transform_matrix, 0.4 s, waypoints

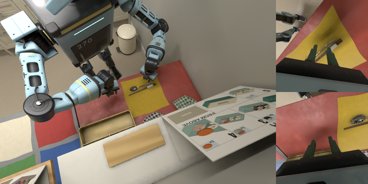R 360 -97 101, 9 -3 -100, 34 94 0, 43. L 420 171 56, 0 -4 -100, 97 23 -1, 31. Base. Camera 666 -180 964, -22 24 -94, 66 75 4
right matrix: -0.935 0.344 0.087 0.360 0.342 0.939 -0.031 -0.097 -0.093 0.001 -0.996 0.101; gripper: 0.043
left matrix: -0.229 0.973 0.000 0.420 0.972 0.229 -0.042 0.171 -0.041 -0.009 -0.999 0.056; gripper: 0.031
base: 0.000 0.000 0.000

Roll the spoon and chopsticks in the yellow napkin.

right matrix: -0.939 0.341 0.049 0.341 0.340 0.940 -0.017 -0.045 -0.051 0.001 -0.999 0.083
left matrix: -0.553 0.833 0.008 0.412 0.832 0.553 -0.031 0.200 -0.030 -0.011 -1.000 0.056; gripper: 0.034
